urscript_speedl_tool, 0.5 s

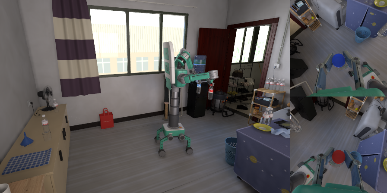R 955 519 2218, 51 75 42, 63 0 -78, 27. L 891 519 2536, 64 75 -16, -25 0 -97, 27. Base. Camera 1621, 0 29 96, 100 1 0

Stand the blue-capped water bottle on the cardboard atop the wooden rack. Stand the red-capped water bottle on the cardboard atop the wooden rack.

speedl(in_tool([0.000, 0.001, 0.000, 0.00, 0.00, 0.00]), a=5) # right
rq_move(216) # right
speedl(in_tool([0.000, 0.001, 0.000, 0.00, 0.00, 0.00]), a=5) # left
rq_move(216) # left
set_base([0.237, -0.005, 0.061])
